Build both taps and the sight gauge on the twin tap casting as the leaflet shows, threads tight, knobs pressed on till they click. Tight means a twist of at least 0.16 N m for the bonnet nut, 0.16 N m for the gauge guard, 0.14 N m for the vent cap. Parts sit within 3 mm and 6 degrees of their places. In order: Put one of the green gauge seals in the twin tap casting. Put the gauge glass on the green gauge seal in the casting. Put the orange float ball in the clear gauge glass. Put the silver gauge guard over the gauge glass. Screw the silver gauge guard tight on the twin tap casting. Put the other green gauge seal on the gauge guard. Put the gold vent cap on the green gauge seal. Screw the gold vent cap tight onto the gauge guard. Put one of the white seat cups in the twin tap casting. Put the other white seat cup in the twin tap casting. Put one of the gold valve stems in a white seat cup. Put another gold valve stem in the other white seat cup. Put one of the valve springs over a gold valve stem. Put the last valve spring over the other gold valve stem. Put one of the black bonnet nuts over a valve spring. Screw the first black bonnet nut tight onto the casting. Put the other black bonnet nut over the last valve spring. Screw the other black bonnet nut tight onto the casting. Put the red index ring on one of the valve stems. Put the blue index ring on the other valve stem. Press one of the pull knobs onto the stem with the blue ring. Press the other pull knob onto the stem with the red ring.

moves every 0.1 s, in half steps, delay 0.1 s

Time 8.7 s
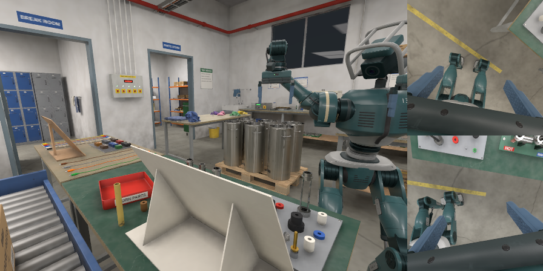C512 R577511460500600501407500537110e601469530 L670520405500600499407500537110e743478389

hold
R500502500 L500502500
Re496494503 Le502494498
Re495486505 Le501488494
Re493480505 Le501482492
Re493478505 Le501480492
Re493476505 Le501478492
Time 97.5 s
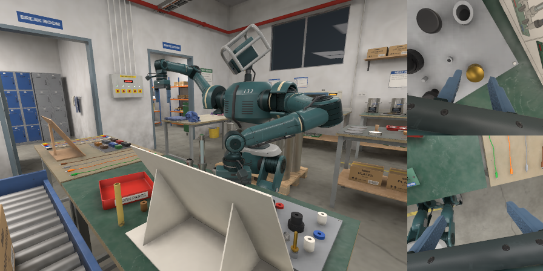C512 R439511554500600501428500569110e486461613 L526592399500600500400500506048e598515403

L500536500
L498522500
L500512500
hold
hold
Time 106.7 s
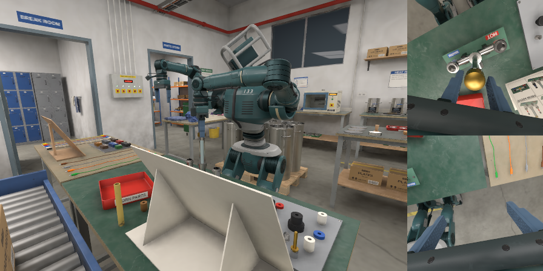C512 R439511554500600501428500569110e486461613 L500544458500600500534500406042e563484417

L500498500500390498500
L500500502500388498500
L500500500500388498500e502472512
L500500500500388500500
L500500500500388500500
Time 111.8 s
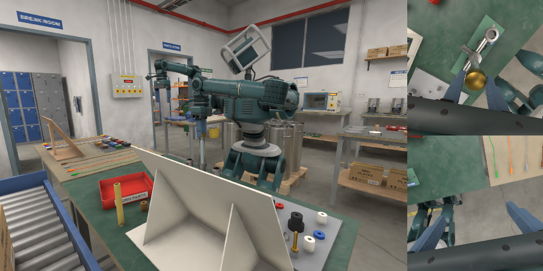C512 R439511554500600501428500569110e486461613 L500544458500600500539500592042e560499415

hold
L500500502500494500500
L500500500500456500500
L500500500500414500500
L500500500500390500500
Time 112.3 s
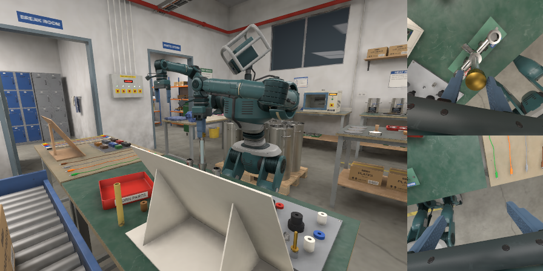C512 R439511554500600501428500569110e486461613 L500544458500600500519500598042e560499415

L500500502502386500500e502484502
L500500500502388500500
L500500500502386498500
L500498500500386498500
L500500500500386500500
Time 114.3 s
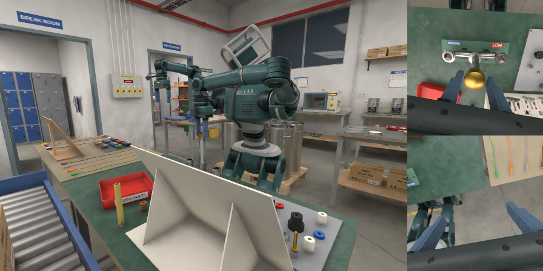C512 R439511554500600501428500569110e486461613 L500544458500600500567500426042e563483418

L500500500500386500500
L500500502500388500500e502472512
L500500500500388498500
L500500500500388498500
L500500500500396500500
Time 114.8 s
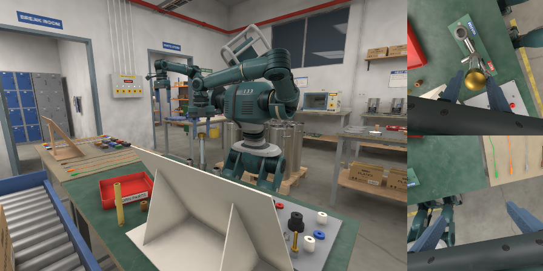C512 R439511554500600501428500569110e486461613 L500544458500600500598500518042e563477420

L500500500500432500500
L500500500500472500500
hold
L500498500500500500481
hold
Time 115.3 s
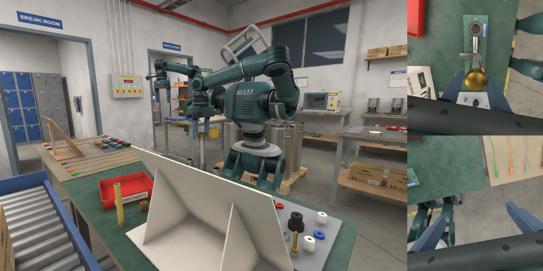C512 R439511554500600501428500569110e486461613 L500544458500600500583500556038e563474422

L500500500
hold
L500500500500508500500
L500500500500546500500
L500500500500588500500
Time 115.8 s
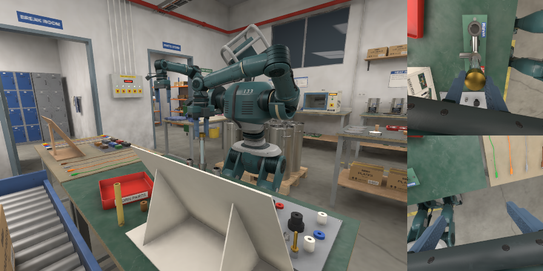C512 R439511554500600501428500569110e486461613 L500544458500600500586500551034e563474422

L500500500500610502500
L500500500500612502500
L500500500500612500500e497520492
L500500500500614502500
L500500500500614502500
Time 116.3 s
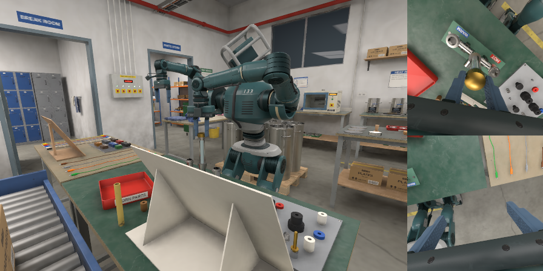C512 R439511554500600501428500569110e486461613 L500544458500600500586500450034e563481419

L500500500500614502500
L500500498500614502500
L500500500500614502500
L500500498502612502500e499518494
L500500498502614500500
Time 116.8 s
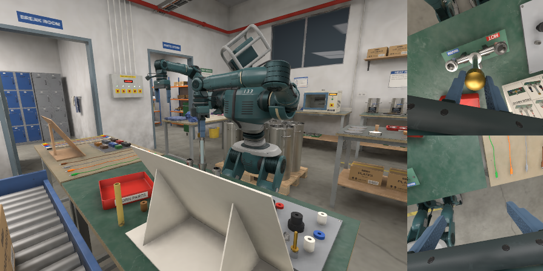C512 R439511554500600501428500569110e486461613 L500545458500600499512499401034e562486417

L500500498500614500500
L500500498500612502500
L500500498500612500500
L500500498500612500500
L500500498500612500500e500510498
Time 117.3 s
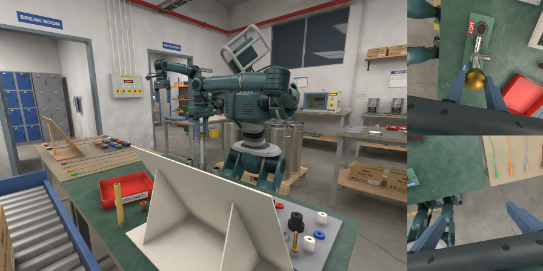C512 R439511554500600501428500569110e486461613 L500545458500600500422500437034e562491416

L500500498500614500500
L500500498500614500500
L500500498500614502500
L500500498500614502500
L500500498500612502500
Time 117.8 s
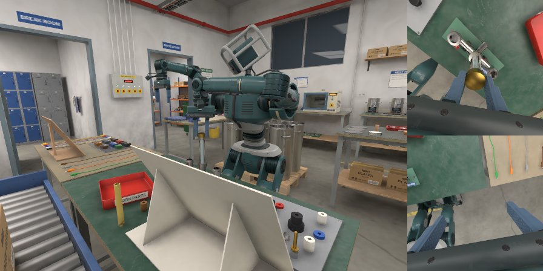C512 R439511554500600501428500569110e486461613 L500545458500600500406500533034e561494415

L500500498500612502500e500508498
L500500498500614502500
L500500498500614502500
L500500498500614502500
L500500498500612502500
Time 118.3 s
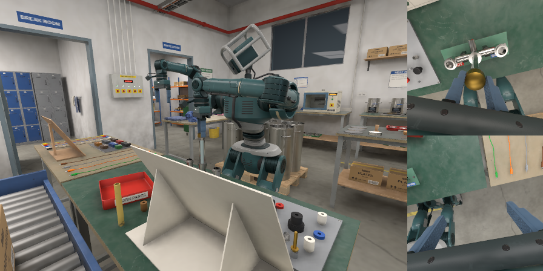C512 R439511555500600501428500569110e486461613 L500545458500600500479500598034e560498415

L500500498500604502500
L500500498500568500500
L500500498500528500500
hold
hold
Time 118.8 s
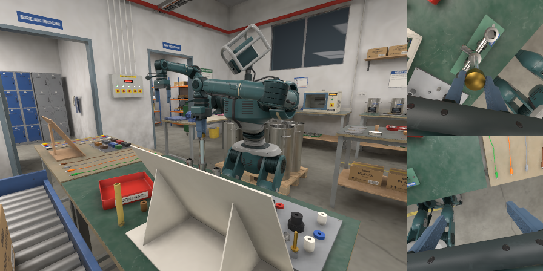C512 R439511554500600501428500569110e486461613 L500545458500600500539500592034e560500415

L500500500500500500500
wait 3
L500500500500500500510
L500500500500500500508
hold
hold
L500500500500496500500
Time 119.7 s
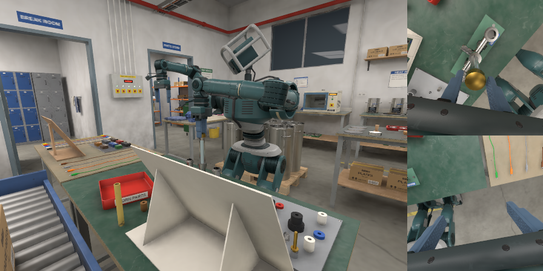C512 R439511554500600501428500569110e486461613 L500545458500600500539500592042e560500415

L500500500500462500500
L500500498502418500500
L500500498502392500500
L500500500500388498500
L500500500500388498500
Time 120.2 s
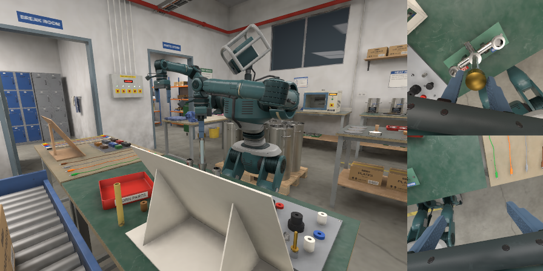C512 R439511554500600501428500569110e486461613 L500545458500600500492500600042e561499415

L498498500500386500500
L500500500500384500500
L500500500500388500500e502484502
L500500500500388500500
L500498500500388500500
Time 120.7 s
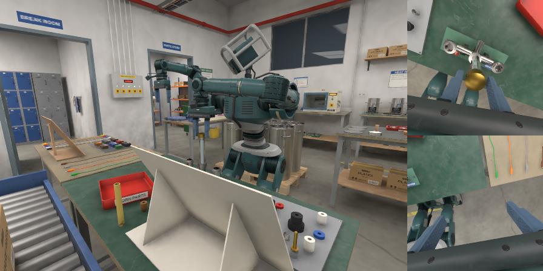C512 R439511554500600501428500569110e486461613 L500545458500600500411500546042e561496415

L500500500502388500500
L500500500502388500500
L500500500500388500500
L500500500500386498500e503478504
L500500500500388498500
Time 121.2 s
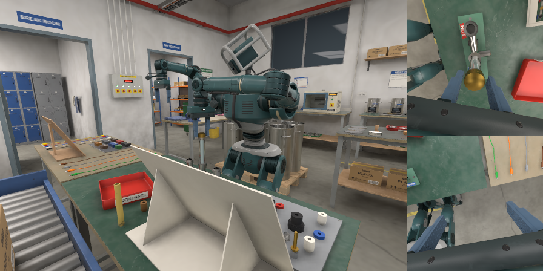C512 R439511554500600501428500569110e486461613 L500545458500600500414500448042e561493415

L500500500500386500500
L500500500500386500500
L500500500500386500500
L500500502500388500500
L500500502500388500500
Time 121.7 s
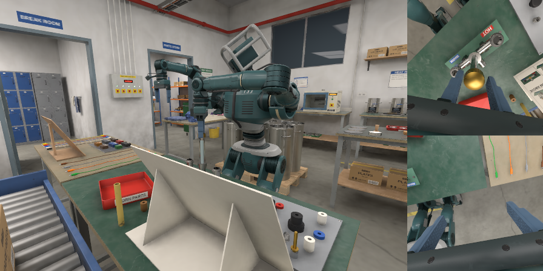C512 R439511554500600501428500569110e486461613 L500545458500600500509500400042e562488416

L500500500500386500500
L500500500502388498500
L500500500502388498500e503476508
L500500500500388500500
L500500500500386500500
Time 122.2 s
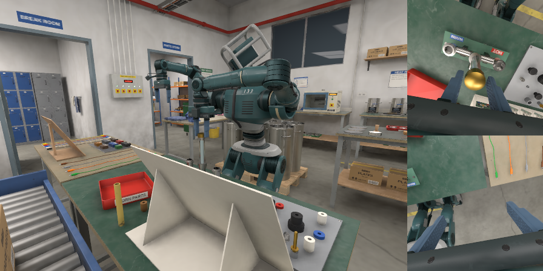C512 R439511554500600501428500569110e486461613 L500545458500600500589500455042e563482418

L500500500500386498500
L500500500500388498500
L500500500500390500500
L500498500500424500500
L500500500500466500500
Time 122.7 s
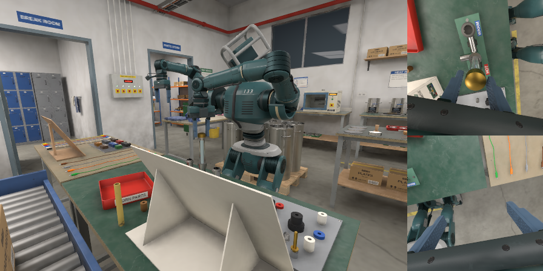C512 R439511554500600501428500569110e486461613 L500545458500600500587500550042e563477420

hold
L500500500500500500481
hold
L500500500
hold
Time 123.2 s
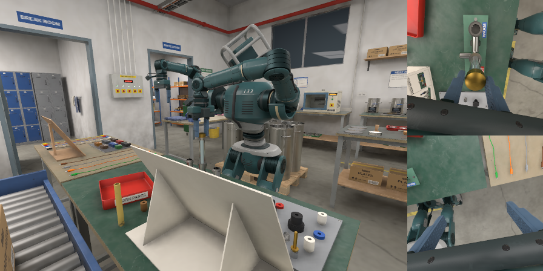C512 R439511554500600501428500569110e486461613 L500545458500600500583500556035e563477420

L500500500500502500500
L500500500500536500500
L500500500500578500500
L500500498500604500500
L500500498500610500500
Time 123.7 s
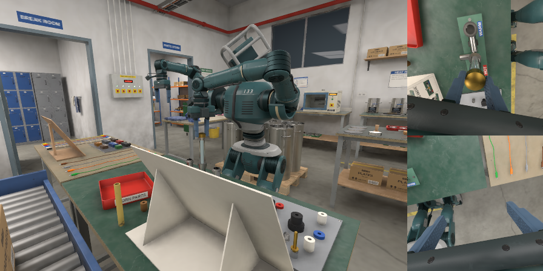C512 R439511554500600501428500569110e486461613 L500545458500600500595500532034e563479419

L500500498500610502500
L500500498500610502500e499516494
L500500498500610502500
L500500498500610502500
L500500498500610502500
